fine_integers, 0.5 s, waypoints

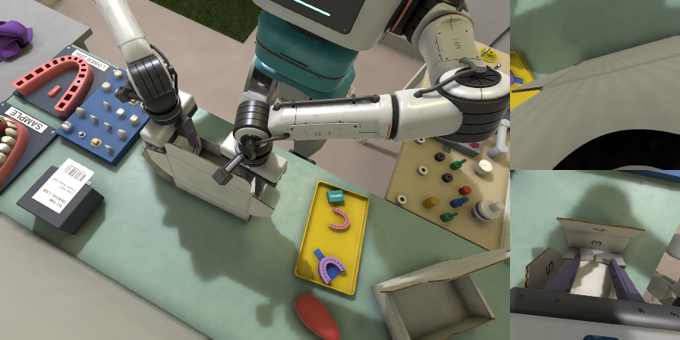R 478 -116 891, -1 13 -99, -100 -5 0, 60. L 469 73 898, 0 10 -100, -5 -99 -10, 23. Camera 705 143 1541, -39 -13 -91, -49 87 9
47814,-11572,89099,-22152,20977,1427,5987,46926,7278,89799,-30456,698,-4,2286

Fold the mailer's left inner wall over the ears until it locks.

47828,-11579,88229,-22200,20946,1378,5895,46643,7611,89444,-29927,6703,-282,2310
